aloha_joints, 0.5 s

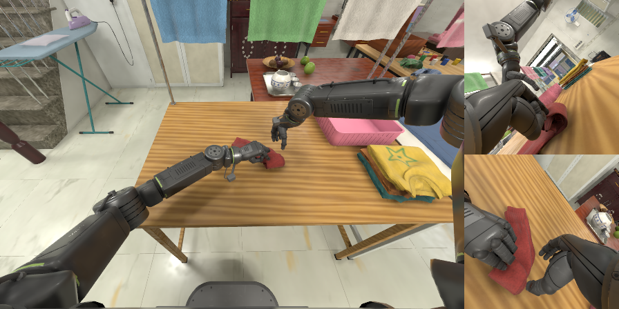R joints 111 34 -129 88 95 -47 39, 585 -174 865, -25 -7 -96, 94 23 -26, 50, tips 13 8 104, 18 71 105, 3 71 106, -11 71 102, -23 73 92. L joints 48 16 -67 73 135 -25 -88, 545 -132 821, 18 -72 -67, -17 65 -74, 0, tips 17 -37 68, 15 -41 105, 5 -37 62, -9 -34 56, -19 -32 50. Torso joints 638. Base. Head 0 48. Camera 133 -1 1306, 67 0 -75, 0 -100 0
[0.845, 0.278, -1.164, 1.279, 2.363, -0.443, -1.535, 0.00, 0.017, -0.037, 0.068, 0.015, -0.041, 0.105, 0.005, -0.037, 0.062, -0.009, -0.034, 0.056, -0.019, -0.032, 0.050, 1.936, 0.590, -2.246, 1.539, 1.652, -0.826, 0.674, 0.63, 0.013, 0.008, 0.104, 0.018, 0.071, 0.105, 0.003, 0.071, 0.106, -0.011, 0.071, 0.102, -0.023, 0.073, 0.092, 0.638, 0.000, 0.000, 0.000, 0.001, 0.839]

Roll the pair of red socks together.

[0.844, 0.277, -1.163, 1.276, 2.363, -0.443, -1.536, 0.00, 0.017, -0.037, 0.067, 0.015, -0.041, 0.105, 0.005, -0.037, 0.063, -0.009, -0.033, 0.056, -0.019, -0.032, 0.050, 1.877, 0.873, -2.150, 1.949, 0.918, -0.759, 1.178, 0.62, 0.013, 0.009, 0.104, 0.018, 0.071, 0.105, 0.004, 0.071, 0.105, -0.011, 0.071, 0.102, -0.023, 0.072, 0.092, 0.638, 0.000, 0.000, 0.000, 0.001, 0.839]
